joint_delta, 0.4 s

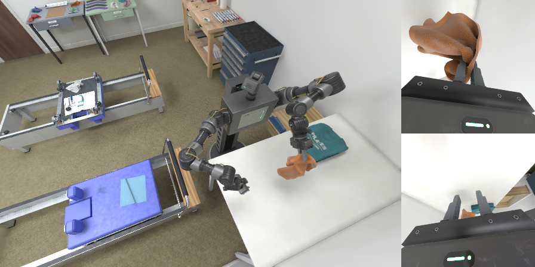R joints 104 54 -95 104 -64 30 55, 515 -248 1000, 0 57 -82, -100 -7 -5, 37. L joints 145 8 -108 113 -71 2 103, 540 64 1197, 71 0 -71, 71 0 71, 12. Torso joints 674. Base. Camera 705 -607 2081, -51 18 -84, 36 93 -2

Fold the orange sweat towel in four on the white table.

L500500500500500500497495 B500500500
